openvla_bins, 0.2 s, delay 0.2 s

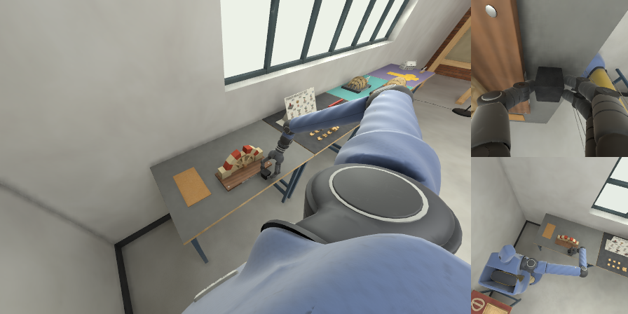R 213 111 1082, -40 84 37, 66 54 -53, 49, tips 0 -36 177, 15 35 178, -15 35 178. Base. Head -40 45. Camera 875, 0 -70 -72

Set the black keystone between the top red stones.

128 128 128 128 128 128 48 128 130 127 128 127 127 128 127 127 128 128 128 128 128
